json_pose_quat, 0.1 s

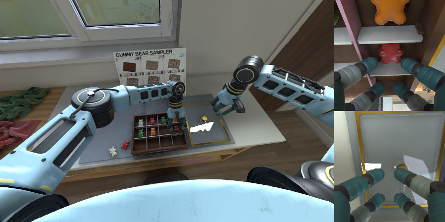R 394 -294 159, 0 0 -100, 0 100 0, 11, tips 19 -13 131, 19 14 131, -19 14 131, -19 -14 131. L 365 -89 56, -49 -2 -87, -1 -100 3, 26, tips 18 21 130, 19 -22 130, -19 -13 131, -19 13 131. Base. Camera 124 -9 594, 56 -6 -83, -11 -99 0
{"right": {"position": [0.394, -0.294, 0.159], "rotation": [0.002, 0.002, 1.000, 0.000], "gripper": 0.011, "thumb": [0.019, -0.013, 0.131], "index": [0.019, 0.014, 0.131], "middle": [-0.019, 0.014, 0.131], "ring": [-0.019, -0.014, 0.131]}, "left": {"position": [0.365, -0.089, 0.056], "rotation": [0.015, 0.968, -0.010, -0.251], "gripper": 0.026, "thumb": [0.018, 0.021, 0.130], "index": [0.019, -0.022, 0.130], "middle": [-0.019, -0.013, 0.131], "ring": [-0.019, 0.013, 0.131]}, "base": [0.000, 0.000, 0.000]}

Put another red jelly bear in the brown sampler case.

{"right": {"position": [0.395, -0.295, 0.159], "index": [0.019, 0.013, 0.131], "middle": [-0.019, 0.013, 0.131], "ring": [-0.019, -0.013, 0.131]}, "left": {"position": [0.365, -0.091, 0.061], "rotation": [0.015, 0.968, -0.010, -0.252], "gripper": 0.038, "thumb": [0.018, 0.029, 0.131], "index": [0.019, -0.026, 0.131], "middle": [-0.019, -0.012, 0.131], "ring": [-0.019, 0.012, 0.131]}}
